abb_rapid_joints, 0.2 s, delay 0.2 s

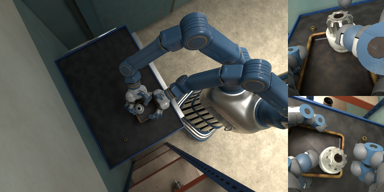R joints 39 27 -2 96 40 60 -59, 464 -370 120, 39 64 -66, 92 -25 30, 45, tips 0 -35 108, 15 33 109, -16 33 110. L joints -79 78 -23 88 78 -37 50, 431 -339 69, 88 -25 -41, -33 -93 -13, 87, tips 0 55 116, 15 -50 118, -15 -58 117. Torso joints 261. Camera 529 -286 1087, -12 -11 -99, -69 73 1
T_ROB_R: MoveAbsJ [39.2,27.2,-2.4,95.7,39.6,60.5,-59.1], vmax, fine, tool0;
T_ROB_R: g_MoveTo 45.1;
T_ROB_R: Set_thumb [0.0,-34.7,108.3];
T_ROB_R: Set_index [15.2,32.6,109.4];
T_ROB_R: Set_middle [-15.8,33.4,109.8];
T_ROB_L: MoveAbsJ [-79.4,77.9,-22.7,88.2,77.7,-36.6,49.7], vmax, fine, tool0;
T_ROB_L: g_MoveTo 86.6;
T_ROB_L: Set_thumb [0.0,55.4,116.0];
T_ROB_L: Set_index [15.2,-49.7,117.6];
T_ROB_L: Set_middle [-14.8,-57.9,116.9];
Set_torso [260.5];

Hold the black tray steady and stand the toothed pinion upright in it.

T_ROB_R: MoveAbsJ [47.8,25.7,8.0,94.2,33.7,61.2,-54.2], vmax, fine, tool0;
T_ROB_R: g_MoveTo 45.0;
T_ROB_R: Set_thumb [0.0,-35.2,108.3];
T_ROB_R: Set_index [15.2,32.9,109.5];
T_ROB_R: Set_middle [-15.7,33.1,109.8];
T_ROB_L: MoveAbsJ [-79.6,78.1,-22.8,88.3,77.0,-36.9,51.1], vmax, fine, tool0;
T_ROB_L: g_MoveTo 71.8;
T_ROB_L: Set_thumb [0.0,51.1,116.4];
T_ROB_L: Set_index [15.2,-50.8,117.6];
T_ROB_L: Set_middle [-13.9,-49.4,117.8];
